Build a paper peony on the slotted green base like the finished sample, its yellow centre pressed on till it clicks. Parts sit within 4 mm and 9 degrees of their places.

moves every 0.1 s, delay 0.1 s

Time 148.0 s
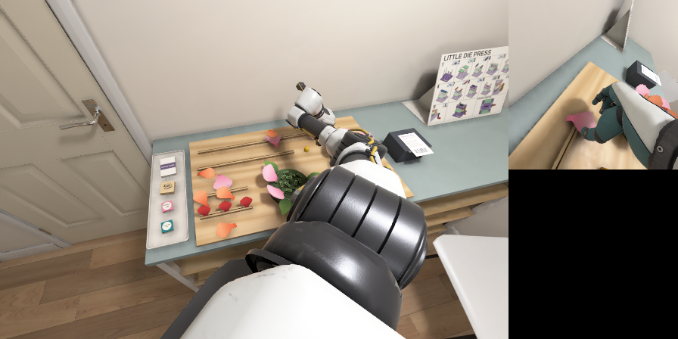C553 R571657427496599517595498530035t514513625i515581626m506544574r490540566l479539560e561593331 E447553

hold
hold
R500499498500501501500
R501501498500502502500
R500504498
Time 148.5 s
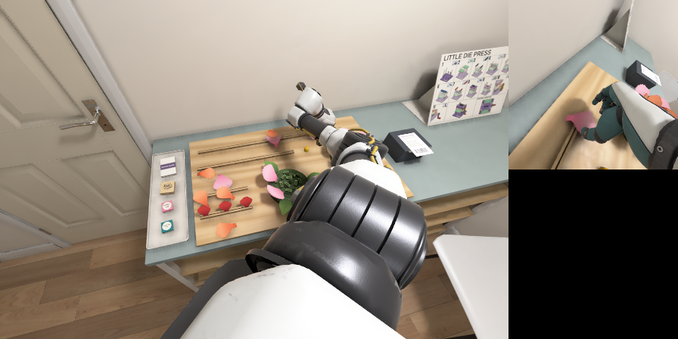C553 R571657426496598517596499529035t514513625i515581626m506544574r490540566l479539560e561593331 E447553

R500506498
R499508498
R498507498
R499506498500500500500
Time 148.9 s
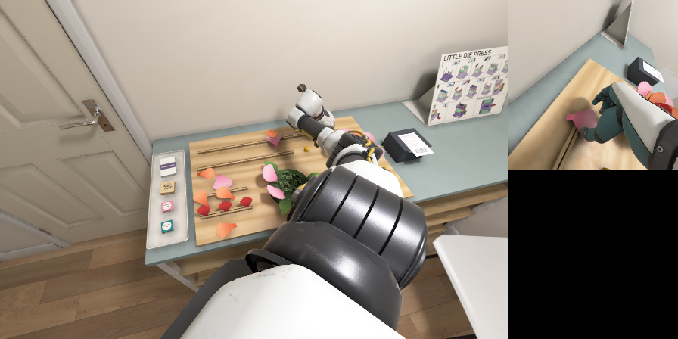C553 R571661426495598517596500528035t514513625i515581626m506544574r490540566l479539560e558596331 E447553

R499504498
hold
R500501498t501501500
hold
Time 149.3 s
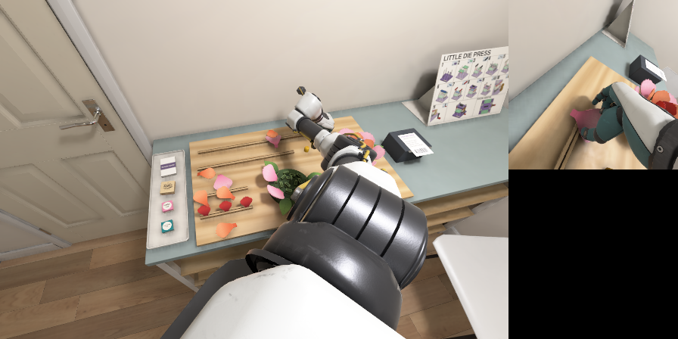C553 R571662427494598517596501528036t515512625i515581626m506544574r490540566l479539560e556597331 E447553

Rt500506500i500495500
Rt500505500
R500500498i500494500
Rt501505500i500493500
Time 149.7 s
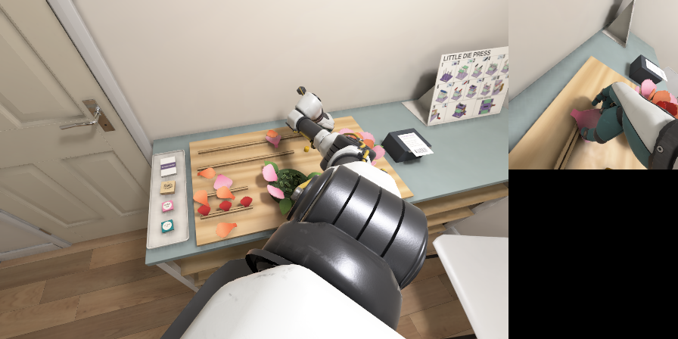C553 R571662427494598517596501528033t514512625i515577626m506544574r490540566l479539560e556597331 E447553

Ri500493500
Ri500493500
Rt501500500i500493500
Ri500493500
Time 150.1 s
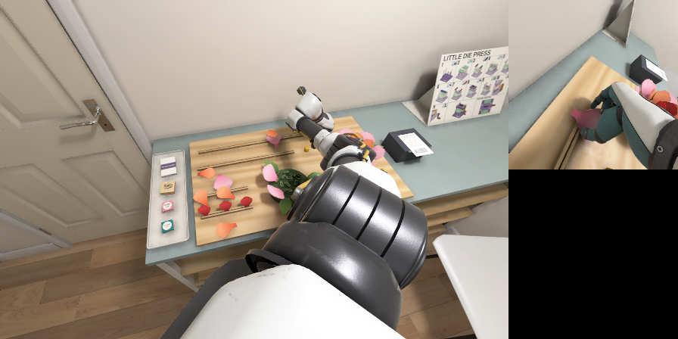C553 R571662427494598517596501528029t514513625i515569626m506544574r490540566l479539560e556597331 E447553

Ri500493500
Ri501492500
Ri501492499
R499499498i501492499
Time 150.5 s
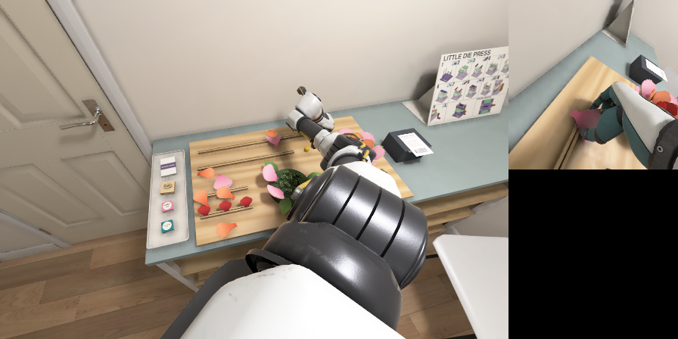C553 R571662427494598517596501528025t514512624i516559626m506544574r490540566l479539560e556597331 E447553

Ri501494500
Ri500496500
Rt501509499i501495497m500500499l500500499
Rt501513499i501492496m501500497r500500497l500500498
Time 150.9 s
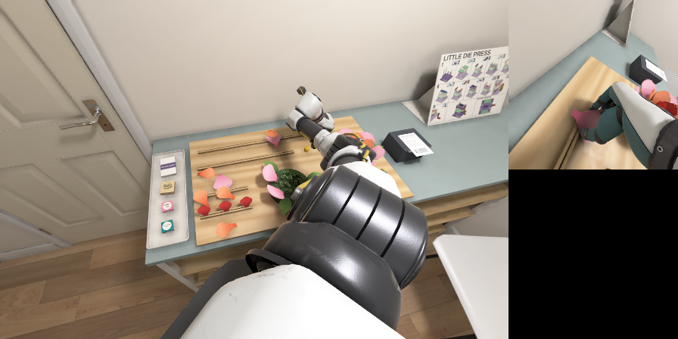C553 R571662427494598517596501528022t514512624i516553626m506544574r490540566l479539560e556597331 E447553

Rt502516499i502491497l500500497
Rt502514499i501493498m500500497r500500497
Rt502515498i501492497m500500497r500500497l501501497
R501499498t502517497i501489496m500500497
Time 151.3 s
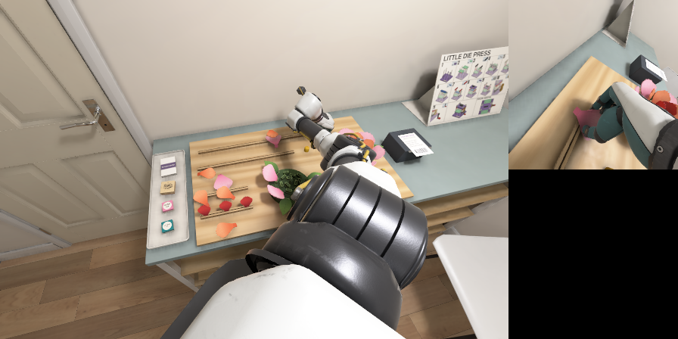C553 R571662427494598517596501528014t514517624i518547624m506544570r491540562l479539557e556597331 E447553

R501498498t503518497m500500497r499500497l500501498
R500496498t503519497i502489496m500500497l500500498
R500496499t503516497i502492496m500500497r500501498l500500498
R500495499t502512498i501495498l500501498
